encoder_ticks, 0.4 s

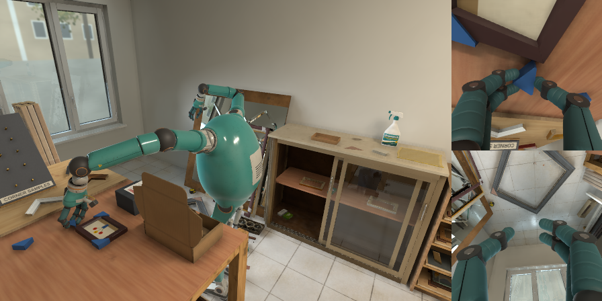R joints 91 96 -51 129 99 -93 -18, 383 -308 128, 36 -7 -93, 24 97 2, 35, tips 0 -27 146, 12 26 147, -12 26 147. L joints 67 120 -95 56 137 -62 -136, 225 831 22, 27 16 -95, -20 97 11, 19, tips 0 18 145, 12 -19 146, -12 -17 146. Torso joints 481. Base. Camera -608 1313 637, 38 -84 -38, -91 -42 2
3083,3138,1465,3517,3177,988,1839,35,0,-27,146,12,26,147,-12,26,147,2808,3408,965,2684,3603,1343,502,19,0,18,145,12,-19,146,-12,-17,146,481,0,0,2048

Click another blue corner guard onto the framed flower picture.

3083,3137,1464,3516,3177,988,1840,35,0,-27,146,12,26,147,-12,26,146,2782,3381,1073,2618,3496,1235,751,4,0,12,143,12,-13,145,-12,-11,145,481,0,0,2048
